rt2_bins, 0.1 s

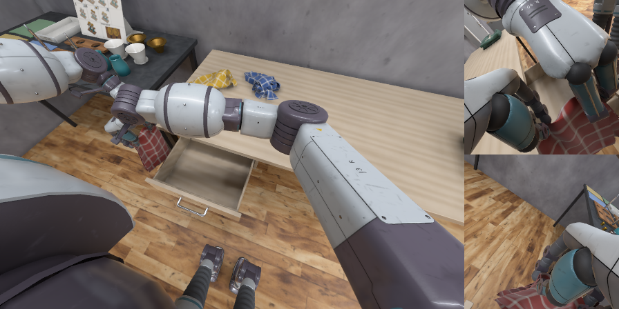R 366 515 910, -1 3 -100, 0 100 3, 0, tips 17 52 151, 33 65 154, 5 69 154. L 469 519 911, -1 -4 -100, 0 100 -4, 0, tips 23 -52 151, 33 -68 154, 6 -65 152. Base. Head 20 60. Camera 176 23 1430, 47 17 -87, 34 -94 0

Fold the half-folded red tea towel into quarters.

0 128 128 128 128 128 128 255 128 128 128 128 128 128 128 128 128 128 128 128 128 128 128 255 128 128 128 128 128 128 128 128 128 128 128 128 128 128
